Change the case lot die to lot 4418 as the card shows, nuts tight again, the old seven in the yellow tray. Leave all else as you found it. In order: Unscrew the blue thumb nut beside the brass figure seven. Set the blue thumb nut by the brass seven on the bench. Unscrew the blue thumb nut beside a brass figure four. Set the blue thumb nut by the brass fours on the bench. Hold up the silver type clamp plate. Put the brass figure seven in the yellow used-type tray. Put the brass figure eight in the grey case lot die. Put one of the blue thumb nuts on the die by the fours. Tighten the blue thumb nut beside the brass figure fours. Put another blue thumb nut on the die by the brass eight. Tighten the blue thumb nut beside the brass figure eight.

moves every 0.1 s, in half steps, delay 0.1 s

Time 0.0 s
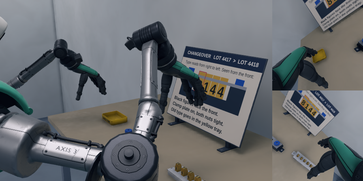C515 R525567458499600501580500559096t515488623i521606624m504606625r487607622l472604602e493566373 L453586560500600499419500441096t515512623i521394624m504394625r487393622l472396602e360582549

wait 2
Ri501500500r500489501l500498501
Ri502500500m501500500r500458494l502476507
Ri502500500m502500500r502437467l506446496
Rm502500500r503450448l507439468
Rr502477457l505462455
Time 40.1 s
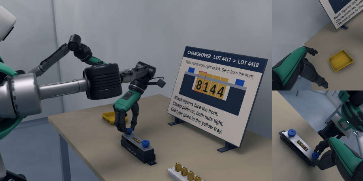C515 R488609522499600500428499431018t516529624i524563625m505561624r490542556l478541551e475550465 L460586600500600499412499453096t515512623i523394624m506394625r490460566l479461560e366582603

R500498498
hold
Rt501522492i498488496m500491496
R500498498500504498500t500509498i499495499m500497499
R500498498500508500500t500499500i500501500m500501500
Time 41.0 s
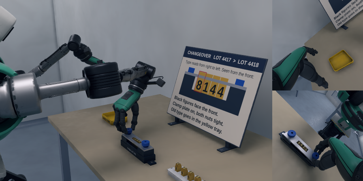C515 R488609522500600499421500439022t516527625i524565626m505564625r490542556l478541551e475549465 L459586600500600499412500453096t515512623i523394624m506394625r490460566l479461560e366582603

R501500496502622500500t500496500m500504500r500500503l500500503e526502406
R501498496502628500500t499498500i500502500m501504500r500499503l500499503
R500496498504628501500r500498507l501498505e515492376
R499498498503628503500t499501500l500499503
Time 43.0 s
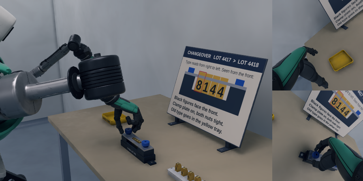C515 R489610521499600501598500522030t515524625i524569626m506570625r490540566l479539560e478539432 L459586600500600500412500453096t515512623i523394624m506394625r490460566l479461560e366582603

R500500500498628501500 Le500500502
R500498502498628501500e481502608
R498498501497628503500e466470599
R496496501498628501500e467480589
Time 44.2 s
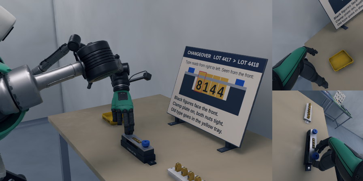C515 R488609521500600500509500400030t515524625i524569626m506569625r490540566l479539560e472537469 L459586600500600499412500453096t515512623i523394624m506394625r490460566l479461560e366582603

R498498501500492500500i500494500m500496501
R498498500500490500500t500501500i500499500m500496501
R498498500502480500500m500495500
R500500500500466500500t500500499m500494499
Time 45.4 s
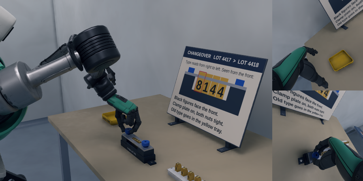C515 R489609521500600500599500488017t515530624i525563626m506562625r490540561l479540555e474526446 L459586600500600499412500453096t515512623i523394624m506394625r490460566l479461560e366582603

R496500499500376498500e498514393
R496500499502382500500r500501497l500501498
R496500501502398500500e491508432
R496500501502414500500
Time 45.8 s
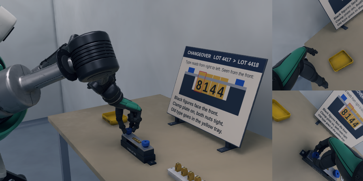C515 R489609521500600499574500567017t514531624i525564626m506563626r491540558l479540553e474527425 L460586600500600499412500453096t515512623i523394624m506394625r490460566l479461560e366582603

R496498501502426500500t506526490i496484494m500485493r499501499l500501499
R498498501502430500500e505532477
R498498501502430500500e513560478
R498498501500430500500r500502499l500501499e518584484 Le500498500
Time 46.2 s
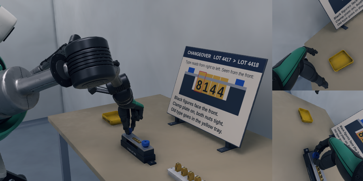C515 R489609521501600499528500596018t513531624i524563626m506563625r490542557l478541552e473530419 L460586600500600499412499453096t515512623i523394624m506394625r490460566l479461560e366582603

R498498501500430502500e519592498
R498498501498418501500e519596517
R498498501498400501500
R498498500498386501500
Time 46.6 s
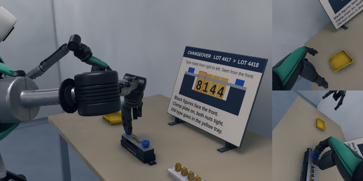C515 R489609521501600499477501597018t515530624i524563626m507563625r490543556l478542551e477547418 L460586600500600500412500453096t515512623i523394624m506394625r490460566l479461560e366582603

R498498501500378502500t505528489m499487494
R496498501500374500500
R496496499500372500500e500500623
R498496500498372500500e489484627
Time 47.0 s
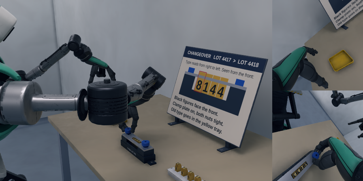C515 R489609522501600500413500549018t516530624i524563626m506562625r490543556l478542551e480555436 L460586600500600500412500453096t515512623i523394624m506394625r490460566l479461560e366582603

R498496501497374497500
R498496501497374495500e475486605
R500496500497374497500e473474590
R500496500497404497500e478468559
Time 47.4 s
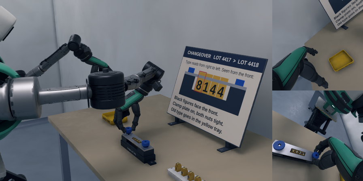C515 R488609522500600501406500465018t517530624i524564626m506561625r490543556l478542551e477553459 L460586600500600500412500453096t515512623i523394624m506394625r490460566l479461560e366582603

R500498500497450497500t501528489m500489496
R500498498499486498500
hold
hold
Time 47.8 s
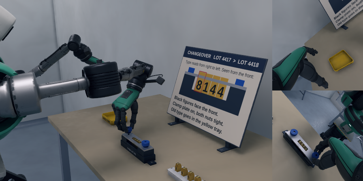C515 R488608522500600500431500428018t516530624i524564626m506562625r490543556l478542551e474549466 L459586600500600499412500453096t515512623i523394624m506394625r490460566l479461560e366582603

hold
R500500500
hold
R502500499
hold
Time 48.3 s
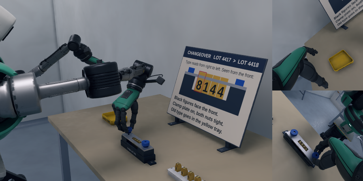C515 R488608522500600500430500428018t516530624i524564626m506562625r490543556l478542551e474549466 L459586600500600499412500453096t515512623i523394624m506394625r490460566l479461560e366582603

hold
hold
R500496500m499488494
R500490500
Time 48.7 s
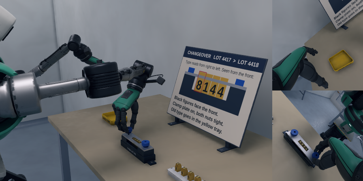C515 R489608522500600500430500428018t515530624i524564626m506562626r490543556l478542551e474549466 L459586600500600499412500453096t515512623i523394624m506394625r490460566l479461560e366582603

R500484500
R500480500500504500500e499482498
R502482500500526500500e502486492
R503484503500556500500e507496481
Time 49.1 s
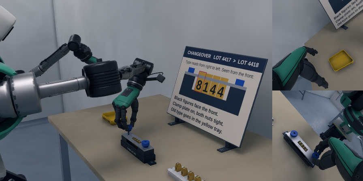C515 R489606522500600500430500429017t515530624i524564626m506562625r490543556l478542551e474548466 L459586600500600499412500453096t515512623i523394624m506394625r490460566l479461560e366582603

R513490507502586500500e514508468
R522494511501604502500e514506456
R531500516501614502500e517508446
R536504521502616500500e517504436
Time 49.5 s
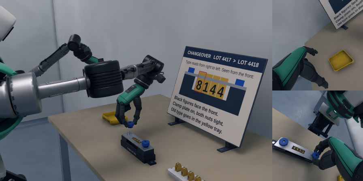C515 R491603523501600500404500473017t515530624i524564626m506562625r490543556l478542551e476548461 L459586600500600499412500453096t515512623i523394624m506394625r490460566l479461560e366582603

R538506523502618500500e516504424
R540506522504618501500e514502415
R538508521504618501500e508494412
R536514521504616501500e504486421
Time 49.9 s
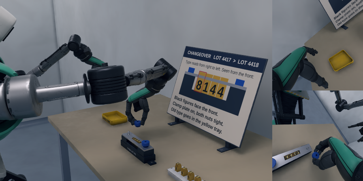C515 R498605527500600499414501551017t515530624i524564626m506562625r490543556l478542551e479548448 L459586600500600499412500453096t515512623i523394624m506394625r490460566l479461560e366582603

R529526517504616501500e499478426
R523538514504614499500e496472439
R512550509504604499500e493460461
R503554503504588499500
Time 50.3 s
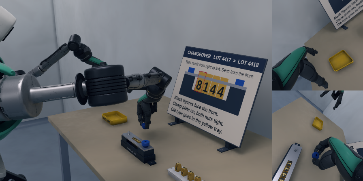C515 R505610531500600499477501597017t515530624i524564626m506562625r490543556l478542551e479544434 L459586600500600499412500453096t515512623i523394624m506394625r490460566l479461560e366582603

R498548500502566500500e492458506
R496536501502548500500e495476511
R498526500500532500500e499494506
R498518500500520498500e500498508
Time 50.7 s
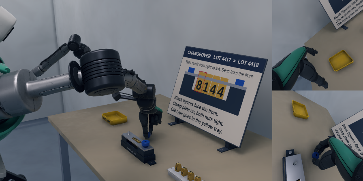C515 R506619531499600500527500596017t515530624i524564626m506562625r490543556l478542551e478537433 L459586600500600499412500453096t515512623i523394624m506394625r490460566l479461560e366582603

R500508500500510498500
hold
hold
R498498500t502528489m500489495
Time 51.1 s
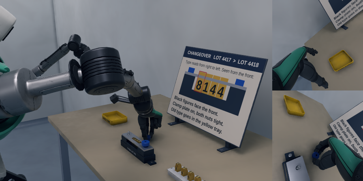C515 R506622531500600500536500593017t515530624i524564626m506562625r490543556l478542551e478537434 L460586600500600499412500453096t515512623i523394624m506394625r490460566l479461560e366582603

hold
R500500500
R500502500e502510499
R500504500e502510499
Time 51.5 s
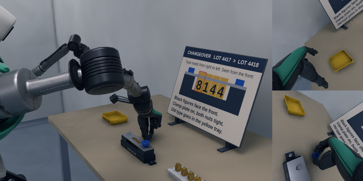C515 R506622531500600500536500593017t514530624i524564626m506562625r490543556l478542551e478537434 L459586600500600499412500453096t515512623i523394624m506394625r490460566l479461560e366582603

Re502510499
hold
hold
hold
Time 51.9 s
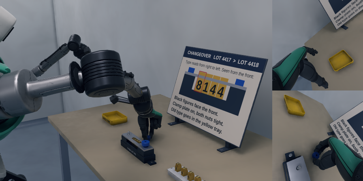C515 R506622531500600500536500593017t514530624i524564626m506563625r490543556l478542551e478538433 L459586600500600499412500453096t515512623i523394624m506394625r490460566l479461560e366582603

Rt501514496i499492498m500494498
Rt500500501i500499500m500499500e501506496
Rt500499500i500501500m500501500
Rt500499500i500502500m500502500
Rt500499499i500502500m500502500
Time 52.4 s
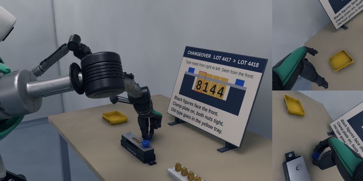C515 R506622531500600500536500593021t514528625i524565626m506564625r490543556l478542551e478539433 L459586600500600499412500453096t515512623i523394624m506394625r490460566l479461560e366582603

Rt500498500i500503500m500503500
Rt501492500i499508500m500508500r500498504l500498503
Rr500499503l500499503
Ri500504500r500498507l501498506
Rm501502500r500500504l500500504
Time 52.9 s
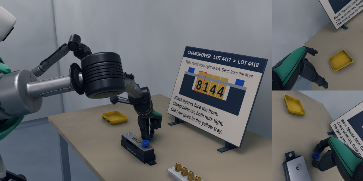C515 R506622531500600500536500593035t515522625i523572626m506571626r490542558l478541553e478539433 L459586600500600499412500453096t515512623i523394624m506394625r490460566l479461560e366582603

Rr500500504l500500503
Rr500500502l500500502
Rr500500502e501506496
hold
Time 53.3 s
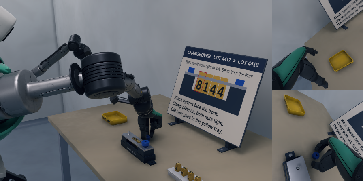C515 R506622531500600500536500593038t515520625i524573626m506573626r490541563l478540557e478539433 L459586600500600499412500453096t515512623i523394624m506394625r490460566l479461560e366582603

R498494500t500501500r500499501l501500501e501510494
R500488500r500499501
R500480500l500499501
R498472500r500500501l500499501
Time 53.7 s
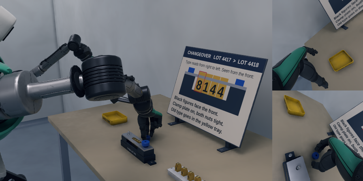C515 R506621531500600500536500593038t515520625i524573626m507573626r490541565l479540559e478540432 L460586600500600499412500453096t515512623i523394624m506394625r490460566l479461560e366582603

R498462500500514500500r500500501
R498456500500538502500
R497448497500566502500e492464508
R497436497500590502500e492464519
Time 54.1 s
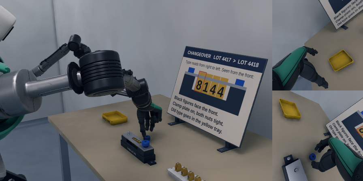C515 R506615531500600500546500589038t515521625i524573626m507573626r490540566l479539560e478536431 L460586600500600499412499453096t515512623i523394624m506394625r490460566l479461560e366582603

R497438485500604500500e491464531
R500450467500610500500e489462537
R496476446498612501500e490468535
R496490429498612501500e493480529
